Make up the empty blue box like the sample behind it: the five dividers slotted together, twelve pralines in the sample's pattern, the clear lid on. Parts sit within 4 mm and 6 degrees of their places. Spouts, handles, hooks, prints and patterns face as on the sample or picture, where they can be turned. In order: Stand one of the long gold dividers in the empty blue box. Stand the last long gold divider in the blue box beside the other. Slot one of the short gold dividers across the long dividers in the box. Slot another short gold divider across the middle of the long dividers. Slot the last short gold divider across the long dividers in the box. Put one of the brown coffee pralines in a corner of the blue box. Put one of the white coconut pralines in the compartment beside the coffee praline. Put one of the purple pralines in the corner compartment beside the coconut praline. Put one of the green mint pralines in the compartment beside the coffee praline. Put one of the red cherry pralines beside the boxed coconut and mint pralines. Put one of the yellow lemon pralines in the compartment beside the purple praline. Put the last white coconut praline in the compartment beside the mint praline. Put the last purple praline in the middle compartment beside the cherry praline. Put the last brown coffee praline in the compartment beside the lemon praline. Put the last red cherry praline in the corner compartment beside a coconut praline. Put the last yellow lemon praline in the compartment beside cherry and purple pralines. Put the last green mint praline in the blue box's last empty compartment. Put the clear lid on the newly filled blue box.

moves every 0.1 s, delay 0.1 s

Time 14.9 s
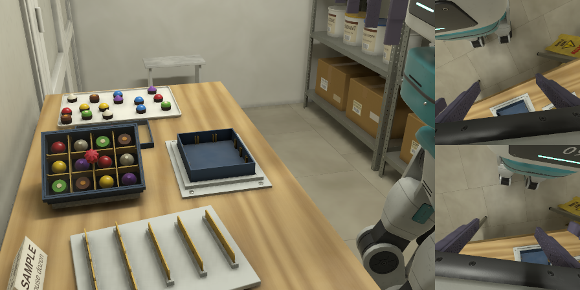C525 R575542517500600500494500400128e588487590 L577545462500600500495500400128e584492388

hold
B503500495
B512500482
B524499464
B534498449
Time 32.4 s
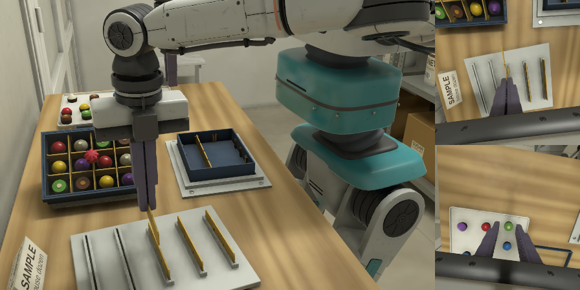C525 R471597547500600500523500403037e501530616 L479596402499600499595501532001e548513375

L532500543
L528500545501502499500
L525501548501502499500e492491508
L522501549501502499500
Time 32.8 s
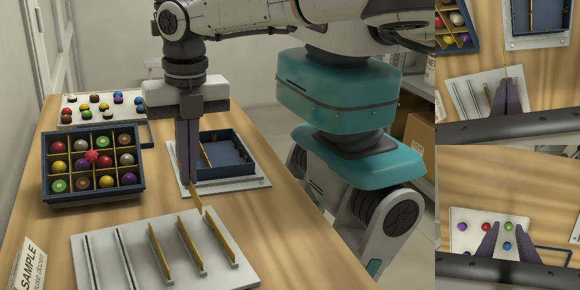C525 R471597547500600500523500403037e501530616 L492596421499600499596501529001e548510376

L519500550
L516500551501502499500
L513501551
L511501552500502500500e472492529
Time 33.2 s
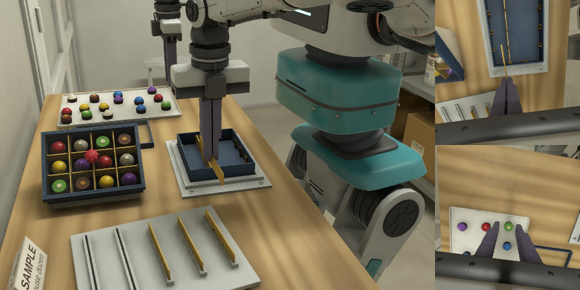C525 R471597547500600500523500403037e501530616 L499596440500600499596500527001e542508382

L510503553500502500500e471492534
L508505550501502500500e472496537
L505509538
L503511523501501500500
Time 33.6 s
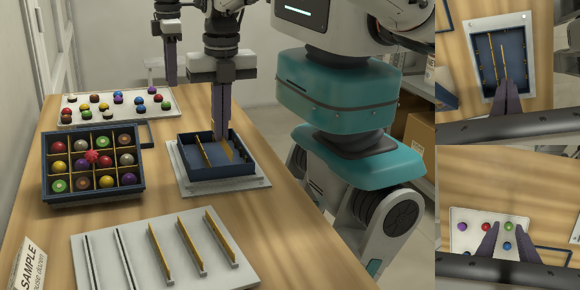C525 R471597547500600500523500403037e501530616 L504598463500600499597500524001e529505398

L501508510
L500503503
hold
hold
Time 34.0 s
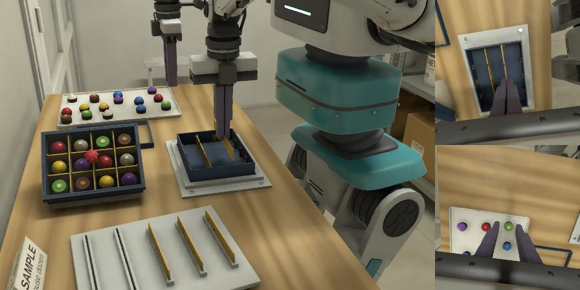C525 R471597547500600500523500403037e501530616 L505601469500600499597500523001e525506403

L500503499
L500506499
L500507500
L500506500
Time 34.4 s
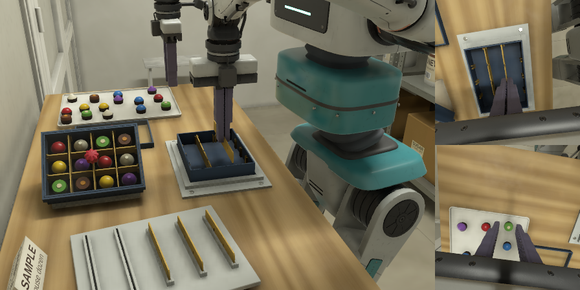C525 R471597547500600500523500403037e501530616 L505603469500600500597500523001e524507403

L500504500
hold
hold
hold
L500506500
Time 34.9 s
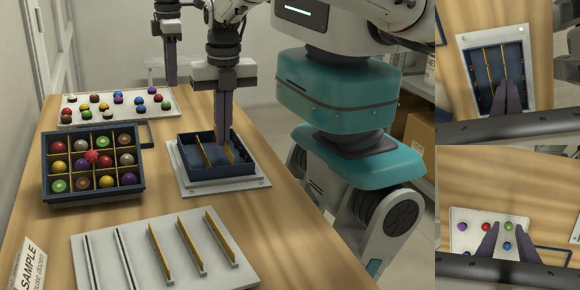C525 R471597547500600500523500403037e501530616 L505604469500600500597500523001e524508403

L500513500
L500515500
L500514500
L500508500
